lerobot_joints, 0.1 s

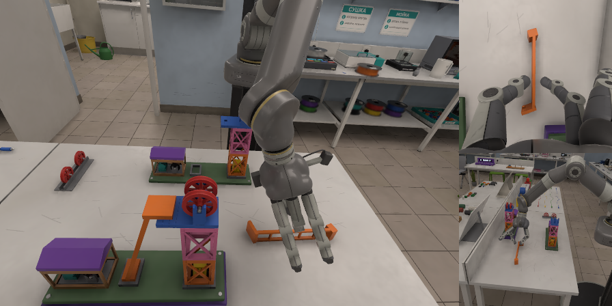R joints -28 50 -22 90 36 61 -60, 637 240 97, -5 38 -92, 94 34 9, 19, tips 0 -22 175, 30 119 162, 0 20 178, -30 122 159. Torso joints 785. Camera 1020 162 521, -79 -19 -59, -29 95 8
{"j1.pos": -28.2, "j2.pos": 50.4, "j3.pos": -21.5, "j4.pos": 90.1, "j5.pos": 35.7, "j6.pos": 61.1, "j7.pos": -59.8, "grip.pos": 13, "thumb_x.pos": 0.0, "thumb_y.pos": -22.4, "thumb_z.pos": 175.5, "index_x.pos": 30.3, "index_y.pos": 119.3, "index_z.pos": 161.8, "middle_x.pos": 0.0, "middle_y.pos": 20.1, "middle_z.pos": 178.2, "ring_x.pos": -30.3, "ring_y.pos": 121.8, "ring_z.pos": 159.4, "t1.pos": 785.4}

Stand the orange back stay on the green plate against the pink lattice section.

{"j1.pos": -16.5, "j2.pos": 55.0, "j3.pos": -13.5, "j4.pos": 85.3, "j5.pos": 37.4, "j6.pos": 72.6, "j7.pos": -70.5, "grip.pos": 13, "thumb_x.pos": 0.0, "thumb_y.pos": -22.8, "thumb_z.pos": 175.4, "index_x.pos": 30.3, "index_y.pos": 124.4, "index_z.pos": 157.8, "middle_x.pos": 0.0, "middle_y.pos": 19.7, "middle_z.pos": 178.1, "ring_x.pos": -30.3, "ring_y.pos": 123.7, "ring_z.pos": 157.6, "t1.pos": 785.3}
